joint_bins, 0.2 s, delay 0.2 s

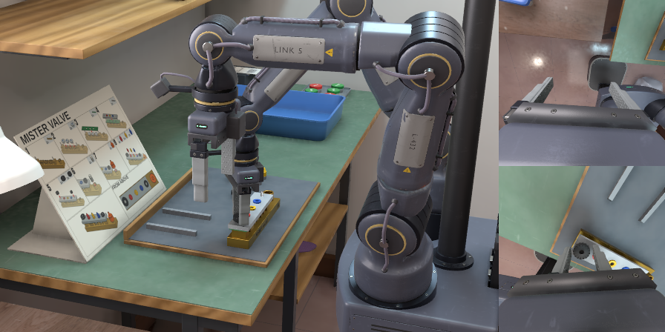R joints -32 40 -8 105 -18 45 5, 417 -42 887, 0 0 -100, 56 -83 0, 41. L joints -4 -8 -12 95 -21 90 -8, 327 362 1134, 0 0 -100, 0 -100 0, 110. Torso joints 494. Base. Camera -96 1501 1630, 29 -89 -36, -95 -31 2

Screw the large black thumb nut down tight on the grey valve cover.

145 128 150 129 111 133 53 96 128 128 128 128 128 128 128 255 128 128 128 128
